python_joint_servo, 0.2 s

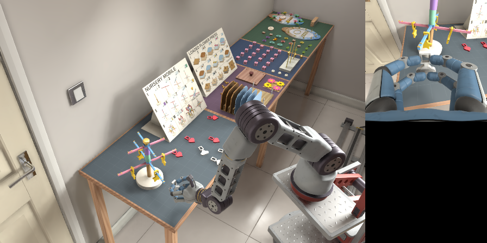R joints 7 47 124 66 -61 79, 780 -264 910, 33 -85 -42, -93 -38 4, 15, tips 18 -17 131, 18 14 131, -18 9 128, -18 -8 128. Torso joints 441. Base. Camera 1164 559 2047, -34 -68 -64, -89 45 0
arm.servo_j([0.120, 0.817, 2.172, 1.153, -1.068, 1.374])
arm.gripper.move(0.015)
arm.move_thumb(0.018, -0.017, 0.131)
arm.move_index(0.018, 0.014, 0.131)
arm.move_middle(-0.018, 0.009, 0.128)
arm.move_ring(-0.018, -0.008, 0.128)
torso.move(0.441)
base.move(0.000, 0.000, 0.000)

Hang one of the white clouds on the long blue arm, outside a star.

arm.servo_j([0.045, 0.956, 1.972, 1.390, -1.242, 1.326])
arm.gripper.move(0.000)
arm.move_thumb(0.018, -0.012, 0.128)
arm.move_index(0.018, 0.008, 0.127)
arm.move_ring(-0.018, -0.009, 0.128)
